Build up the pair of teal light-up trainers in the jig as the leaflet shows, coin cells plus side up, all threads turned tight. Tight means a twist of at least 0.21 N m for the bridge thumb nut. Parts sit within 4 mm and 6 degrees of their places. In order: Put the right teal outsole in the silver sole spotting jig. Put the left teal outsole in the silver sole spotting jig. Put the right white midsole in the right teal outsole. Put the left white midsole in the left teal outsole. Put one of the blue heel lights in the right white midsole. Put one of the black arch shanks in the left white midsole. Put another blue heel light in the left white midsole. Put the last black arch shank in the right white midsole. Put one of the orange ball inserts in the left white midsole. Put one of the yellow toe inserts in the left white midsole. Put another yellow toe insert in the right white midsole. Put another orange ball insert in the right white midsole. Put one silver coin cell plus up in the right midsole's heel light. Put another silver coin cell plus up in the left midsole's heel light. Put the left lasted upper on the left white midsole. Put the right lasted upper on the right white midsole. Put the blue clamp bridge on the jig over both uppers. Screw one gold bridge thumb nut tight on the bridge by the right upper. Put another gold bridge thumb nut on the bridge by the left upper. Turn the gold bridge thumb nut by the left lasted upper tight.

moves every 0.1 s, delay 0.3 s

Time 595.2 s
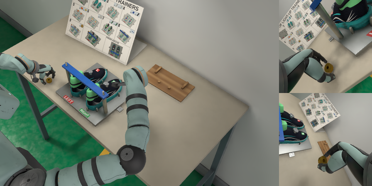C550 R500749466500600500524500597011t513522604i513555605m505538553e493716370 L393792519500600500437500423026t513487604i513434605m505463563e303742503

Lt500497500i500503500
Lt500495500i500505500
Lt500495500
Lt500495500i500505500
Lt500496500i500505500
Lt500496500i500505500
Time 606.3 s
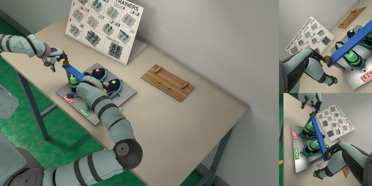C550 R458756462500600500514500599040t513503604i513573606m505537562e491711373 L416756508500600500439500421044t513497605i510418604m505463562e333730511

R516498498 L495498490i501507501
R516499494i497499500 L492498491i500507501
R511499489i497495500 L489498495i499508501
R506498486i497493500 L486498500i499507501
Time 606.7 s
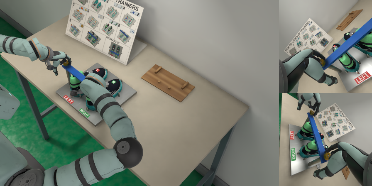C550 R462756464500600500514500599043t513503604i515580605m505537562e492713373 L417756502500600500439500421044t513497605i514418605m505463562e335730511

R499498487i498492501 L486498506i497506500
R493498489i499492501 L488499511
R490498494i501498500 L493499514i498499500
R488499497i502500500 L499500513i498497500
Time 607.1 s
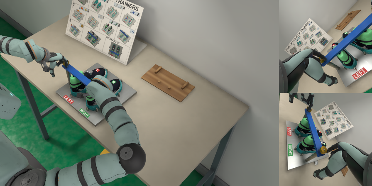C550 R467756460500600500514500599043t513502604i512578605m505537562e493713368 L413756501500600500438500421039t513497605i516427606m505463562e329729511

R487500500i502502500 L505500510i498494500
R487500504i502504500 L510500507i498491500
R490499508 L513500502i500488499
R494499511i501505500 L516500497i501487499
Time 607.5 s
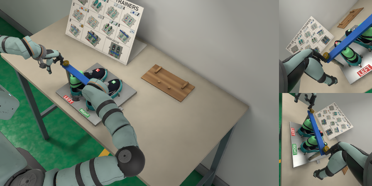C550 R462756457501600500515500599040t513503604i511572605m505537562e492712368 L411756506500600500439500421036t513497605i512433606m505463562e327730511

R501500509i500503500 L517499490i502489499
R508500506i500501500 L514498484
R510498503i500499500 L506497483i504501501
R511497501i498499500 L499497486i502503501
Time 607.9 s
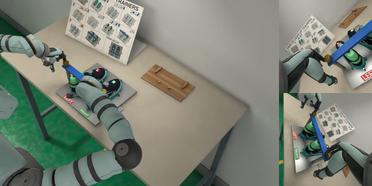C550 R458756462501600499514500599042t513503604i513576605m505537562e491712373 L415757508500600499440500420043t513497605i510420604m505463562e333731512

R513498498i498497500 L494498489i501505500
R515498494i497495500 L491499492i500505500
R512498489i497492501 L489498496i499507500
R506498486i497490501 L487498500i499507501
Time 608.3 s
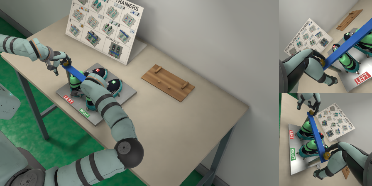C550 R462756464500600500514500599044t513502604i516581605m505537562e492713373 L417756502500600500439500421044t513497605i514419605m505463562e335729511

R499498487i498489501 L486498506i497506501e489505499
R493498489i499491500 L487498511i496504500
R489499494i501500500 L492499514i496500500
R488499497i501504500 L499500514i497497500
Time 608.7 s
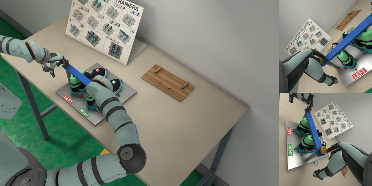C550 R467756460500600500514500599041t513502604i512576605m505537562e493713368 L413756501500600500438500422040t513497605i516425605m505463562e329729511

R488499501 L506500511i498496500
R487499503i501504500 L510500506i499493499
R491499503i502505500 L508500502i500491499
R497499502i502506500 L505499500i501490499
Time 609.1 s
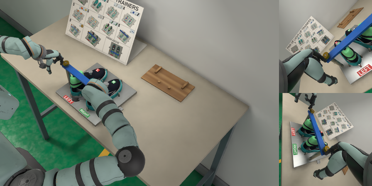C550 R462756457501600500515500599039t513503604i512572605m505537562e493712368 L411756507500600500439500421037t513497605i512432606m505463562e327731511

Ri501503500 Li502492499
hold
Ri499503499 Li503497500
Ri498502499
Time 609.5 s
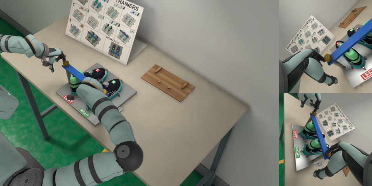C550 R459756459500600500514500599041t513503604i514574606m505537562e492712370 L413757509500600500439500421041t513497605i510424605m505463562e329731511

R500499501 L503498497i503501501
R498499505i497502499 L509498495i503502501
R499499508 L512498492i503504501
R504499509i498505500 L512498488i503506501
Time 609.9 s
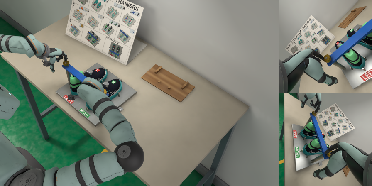C550 R459756459500600500514500599041t513503604i514575605m505537562e492712370 L413757508500600500439500421043t513497605i511420604m505463562e330731511

R509499507i498506500 L508498485i503508501
R513499504i498507500 L502498485i502509501
R516499500i497505499 L497498486i501510501
R515499495i496499499 L493498489i500509501
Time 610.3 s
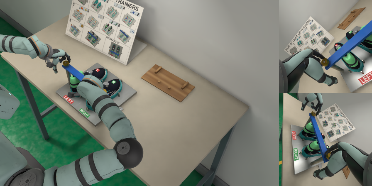C550 R459756463500600500514500599041t513502604i514574605m505537562e491713374 L417757506500600500439500421044t513497605i514418604m505463562e335731511

R512498491i497496500 L490498494i499506501
R507498488i498493501 L488498499i498499500
R502499487i500494501 L487498504i498497500
R497499489i501494501 L489499508i498496500
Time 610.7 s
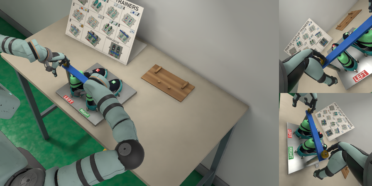C550 R465756463500600500514500599045t513503604i511583604m505537562e493714371 L416757501500600500439500421039t513497605i515428606m505463562e333729511

R492499491 L493499511i498495499
R488499495i502499500 L497499513i498494499
R487499499i502500500 L502500512i498492499
R486499503 L508500509i499490499
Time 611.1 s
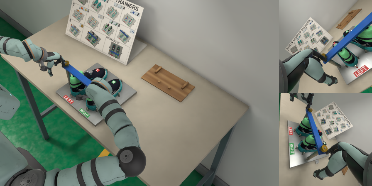C550 R466756458500600500515500599041t513502604i510576605m505537562e493714367 L411756503500600500438500421038t513497605i514429606m505463562e327729511

R488500507i502503500 L512500505i500488499
R493500510 L515499500i501488499
R499499510e498498511 L517499493i503490499
R504499507i500502500 L514498487
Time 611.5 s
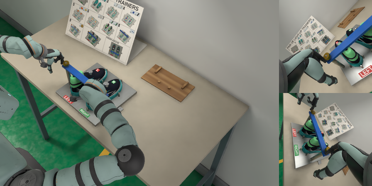C550 R460756458500600500515500599040t513503604i512574605m505537562e492713370 L412757508500600500439500421038t513497605i510429605m505463562e329730511

R508498505 L507497484i504501500e512503501
R511498503i498503500 L501498485i501504501
R514498501i498502500 L497499489i500506501
R517499496i496500500 L494499491i499507501
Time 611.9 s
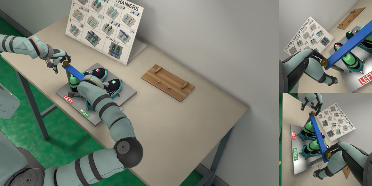C550 R460757463500600500514500599040t513503604i515574606m505537562e491712374 L418757505500600500439500421045t513497605i513416604m505463562e335731512

R515499490i495496500 L490498494i499509501
R508498487i497493500 L487498498i499510501
R501497487i498491500 L486498503i498509501
R495497489 L486498510i497506500
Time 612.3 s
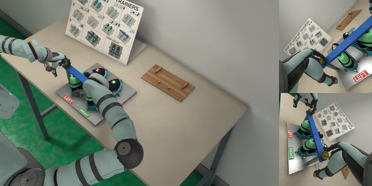C550 R465757463500600500514500599045t513503604i514582605m505537562e492714371 L416757501500600500438500421044t513497605i515418605m505463562e333730511

R491499492i500496500 L490499514i497501500
R488500495i501500500 L497500513i498499500
R487499498i502502501 L503500510i498496500
R486499502i503503501 L508499507i499494500
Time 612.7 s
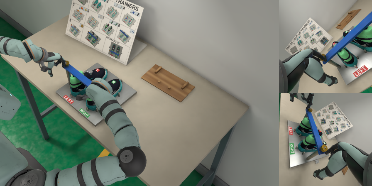C550 R465756458500600500514500599040t513502604i511574605m505537562e493713367 L411757503500600500438500421038t513497605i514430606m505463562e327730511

R488500507i503504501 L511500504i500490500
R492500510i502504500 L514500500i501487499
R499500510 L517499494i501485499
R506500508i499500500 L518499486i502488499
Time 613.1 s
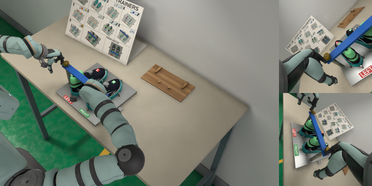C550 R460756458500600500515500599040t513503604i512574606m505537562e492712370 L412757508500600500439500421035t513497605i511435606m505464562e329731511

R511499504i499499500 L512498482i504497500
R511497501 L502496482i504502501
R513497499 L495497487i501505501
R514498496i496494500 L492499491i500506501
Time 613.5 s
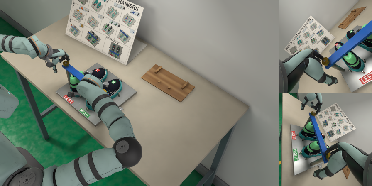C550 R460757463500600500514500599042t513503604i515577606m505537562e491713374 L418758506500600500439499421044t513497605i511418604m505463562e335731512

R513499491i496492500 L490499495i499506501
R509499487i497490500 L488498499i498507501
R502498486i499489500 L486498503i497507500
R495498488 L486499509i495506500
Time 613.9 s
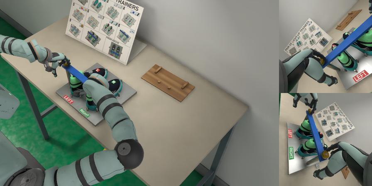C550 R465757463500600500514500599045t513502604i514582605m505537562e492714371 L416757501500600500438500421043t513497605i515419605m505463562e333729511

R490498492i501500501 L490499514i496502499e492507500
R488499496i501504501 L496500515i497498499
R488500499 L501500511i498497499
R487500502i501504500 Li499494500
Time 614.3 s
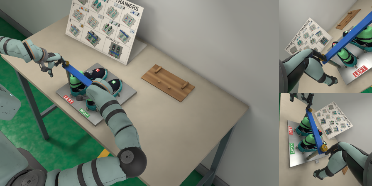C550 R466756458500600500514499599039t513502604i512571605m505537562e493713367 L411757503500600500438500421038t513497605i513429606m505463562e327730511

R488500506i502504500 Li500492500
R491499510i502505499 Li501492500
R495499510i501506499 Li501492499
Ri500507499 Li502492499
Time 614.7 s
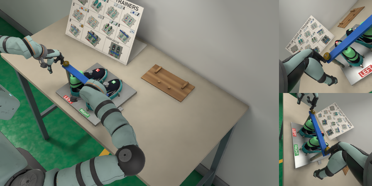C550 R460757458500600500515500599039t513503604i512572606m505537562e492713370 L411757507500600500439500421038t513497605i511430605m505463562e327731511

hold
Ri499500500
Li502496500
Ri499498500
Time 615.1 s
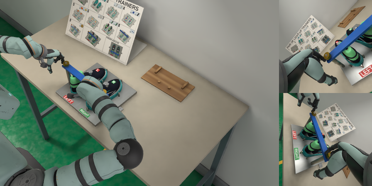C550 R458757461500600500514500599042t513503604i514577605m505537562e492713373 L411757507500600500439500421041t513497605i512424605m505463562e327731511

hold
R502499500i499498501 L503498499i502498500
R503499502 L505498499i502499500
R505498503 L507498499
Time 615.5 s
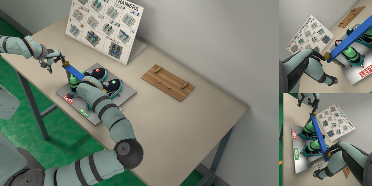C550 R458757461500600500514500599042t513502604i513577605m505537562e492713373 L411757507500600500439500421042t513497605i512422605m505463562e327731511

R506499502 L508499499i502500501
R507499502 L508499498
R508499501i498504499 L508498496
R509500499i497505499 L508498495i503503500
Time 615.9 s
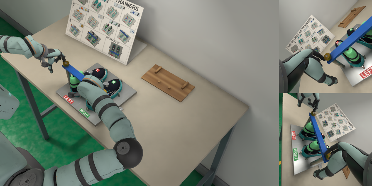C550 R459757463500600500514500599040t513502604i514572606m505537562e492713374 L412757508500600500439500421042t513497605i512422605m505463562e329731511

R510500498 L508498494i504505500
R509499498 L508498494i504506501
R507498496i496496499 L506497492i503508501
R505498495i497494500 L503497491i502508501
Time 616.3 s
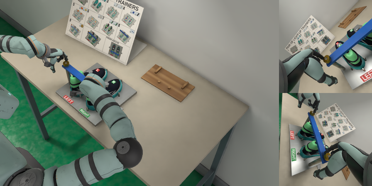C550 R461757464500600500513500599043t513503604i515579605m505537562e492714373 L414757508500600500439500421043t513497605i512419605m505463562e332731511

R504498494i498493500 L502498491i501509501
R504498494i499492501 L502498492i500510501
R503498494i500491501 L501497492i500510501
R502498493i501490501 L499498492i500510501
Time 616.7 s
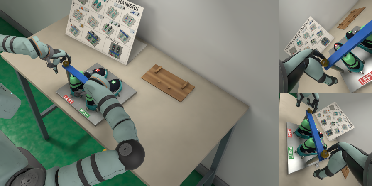C550 R465757464500600500514500599044t513503604i511581604m505537562e492714372 L417757506500600500439500421043t513497605i515420605m505463562e334731512

R501498492i502491501 L498498492i499509500
R500498492i502491501 L497498492i498507500
R498499493 L496498493i497505500
R496499494i503495501 L495498495i498498500
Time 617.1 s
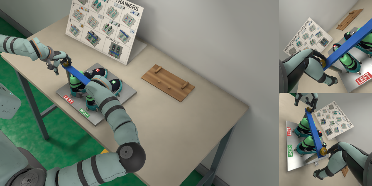C550 R466757462500600500515500599042t513502604i510577604m505537562e493714370 L418757504500600500439500421040t513497605i516425606m505463562e335731512

R496499494 L495499497i499494500
R496499494i502501500 L495499497
R495499496i501502500 L494499498i500495500
R494499497i501504500 L494499500i499497499
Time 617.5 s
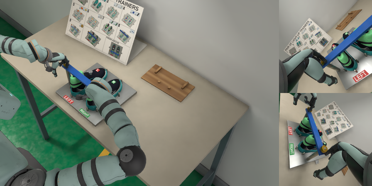C550 R466757459500600500515500599038t513503604i512570605m505537562e493714368 L416757502500600500439500421038t513497605i513430606m505463562e334730511

R493499498i501504500 L493498501i498498499
R493498499i501505500 L492498502
R493498499 L493499503
R493499501i500505500 L494499505i497497500
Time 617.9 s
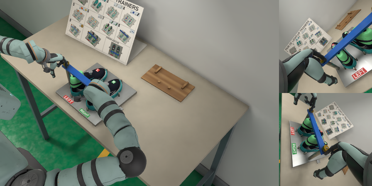C550 R464757457500600500515500599039t513503604i513572606m505537562e493714367 L414757501500600500438500421040t513497605i515425606m505463562e332729511

R494499503 L495499506i497496500
R494499503 L495499507i496495499
R494499504i500505499 L496499507
R494499505 L497499508i496492498
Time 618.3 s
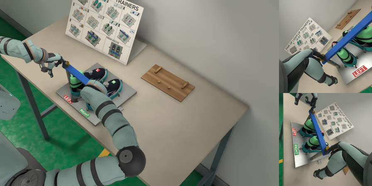C550 R462757457500600500515500599040t513503604i513573606m505537562e493713368 L412757502500600500438500422039t513497605i514427606m505463562e329730511

R496499507i500506499 L499500509
R498499507 L501500507i499490499
R499499506i499508499e498498506 L502500507i500489499
R501499506 L504500506i500487499
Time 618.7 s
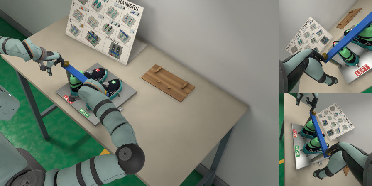C550 R459757459500600500514500599040t513503604i513573606m505537562e492713371 L411757504500600500438500421038t513497605i511429605m505463562e327730511

R504499506i498507499 L505500505i500485498
R505500506 L507500505i501482498
R501500499500500500500 L501500500i501480497
Li501476497
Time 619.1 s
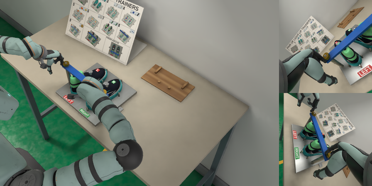C550 R459757461500600500514500599041t513502604i514575605m505537562e492713373 L411757506500600500439500421036t513497605i511433606m505463562e328730511

Ri498502499 Li502477496
Ri498500499 Li502477496
Ri498499500 Li503476496
Ri498498500 Li503476495
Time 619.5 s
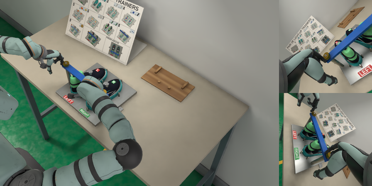C550 R459757461500600500514500599044t513502604i513580605m505537562e492713373 L411757506500600500439500421037t513497605i511431605m505463562e327730511

Ri499497500 Li503476495
Ri499496500 Li504476494
R504499500
R506499501i499496501 Li504475494
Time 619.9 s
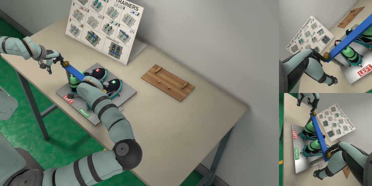C550 R458757461500600500514500599043t513502604i512580605m505537562e492713373 L410757506500600500439500421039t513497605i512428606m505463562e327730511

R507500502501501500500 Li504474494
R508500503i498497500 L505499502
R510500503i497498500 Li504474493
R511501503
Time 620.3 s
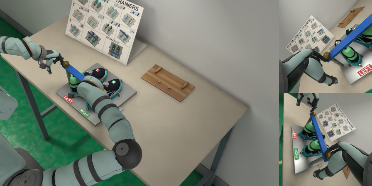C550 R459757462500600500514500599042t513502604i514576605m505537562e492713373 L410757506500600500439500421039t513497605i513427605m505463562e327730511

R511501503i496501500 Li503474493
R512501502i495501500
R513501500
R513500498 Li503475492
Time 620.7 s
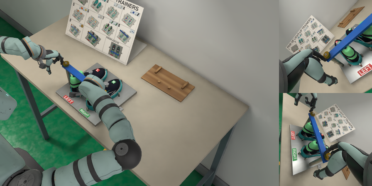C550 R460757463500600501513499599040t513503604i516574606m505537562e492714373 L410757506500600500439500421040t513497605i513426606m505463562e327730511

R511500497i494492500 Li503474492
R508500497i496490500
R506499496i498489500 Li504472492
R505499495i500490500
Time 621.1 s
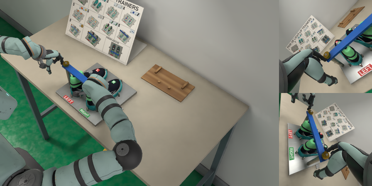C550 R464757464500600501514499599044t513503604i512582605m505537562e492714372 L410757506500600500439500421040t513497605i512426606m505463562e327730511

R505499494i501491500 Li505472491
R504499494i501492500
R502500494i501493501 Li505471491
R501500494i502494501
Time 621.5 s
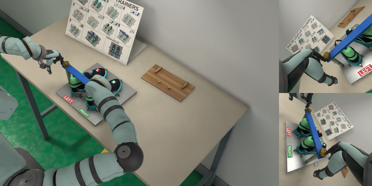C550 R466757462501600500515499599042t513502604i510577604m505537562e493714370 L410757506500600500439500421040t513497605i512426606m505463562e327730511

R501500494i502496501 Li506471492
R500500494 Li506471491
R499500495i501502500 L506499502
R499500496i501505500
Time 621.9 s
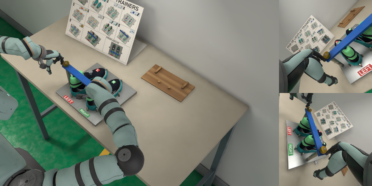C550 R467757460501600501515499599039t513503604i511571605m505537562e493714368 L410757506500600500439500421040t513497605i512425605m505463562e327730511

R498500497i500505500 Li507473491
R497500497i501505500 Li507472491
R496500498i501504500
R496500500i502504500
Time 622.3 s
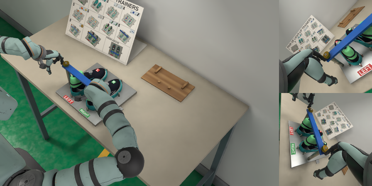C550 R465757458501600501515499599039t513503604i512572605m505537562e493714367 L410757506500600500439500421040t513497605i512425605m505463562e327730511

R496500501i502504500
R495500501i503505500
R495499502i503506499
R496499504i503507499 Li508471492
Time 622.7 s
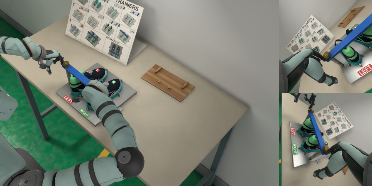C550 R463757457501600501515499599040t513503604i511573606m505537562e493714368 L410757506500600500439500420040t513497605i512425605m505463562e327730511

R498500506
R499500506i501508499 Li508472491
R500500506i500508499
R502500506i499509499 Li508475490
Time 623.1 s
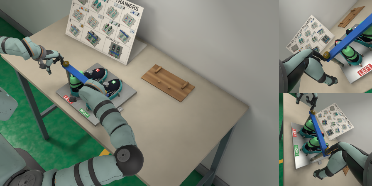C550 R460757458501600500515499599040t513503604i514573605m505537562e492713370 L410757506500600500439500420041t513497605i512423606m505463562e327730511

R503500507i499511499 Li508476490
R504500508i498512499 Li508477490
R506500507i498514499 Li508479491
R508501506i498512498 Li507481491
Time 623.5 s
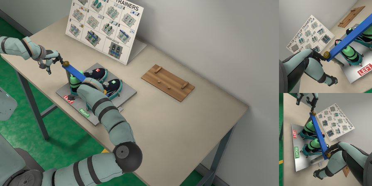C550 R459757460500600500514500599039t513503604i515571605m505537562e492713372 L410757506500600500440500420042t513497605i512422607m505463562e327730511

R509500504 Li507484492
R510500503i497508498 Li506483493
R511500504i496508498
R512501502i495508498 Li505481496
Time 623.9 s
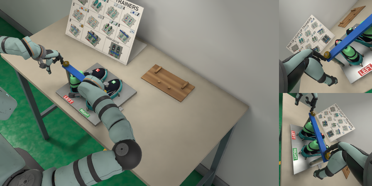C550 R460757463500600500514500599042t513503604i516577606m505537562e492714373 L410757506500600500440500420040t513497605i514425604m505463562e327730511

R513501501i494509498 Li505481498
R503500501500501500500i492509498 L504500499500500500500i505480498
Ri491509497 L504500500i504481498
Ri493503498
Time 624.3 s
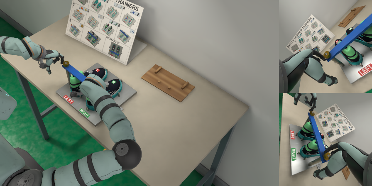C550 R461757463500600500513500599041t513502604i518575606m505537562e492714373 L409757506500600500440500420040t513497605i514425602m505463562e327730511

Ri495498499 Li504482498
Ri497495500
R501499499i498493501
Ri500492502 Li503493498
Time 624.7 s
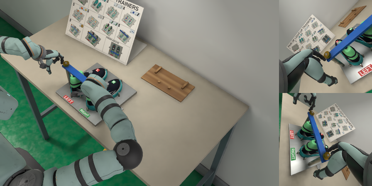C550 R461757464500600500513500599046t513502604i510585603m505537562e492714374 L410757506501600500440500420041t513497605i513425604m505463562e326730511

R500497497t500502500i501494502 L500496496i500501501
R498491497500501500500t500508500i503495502 L498490496t500494500i497509503
R499485499t500512500i503496501 L499485498t500490500i497512504
R503485506500501500500i503497501 L506486502500500501500i498510503
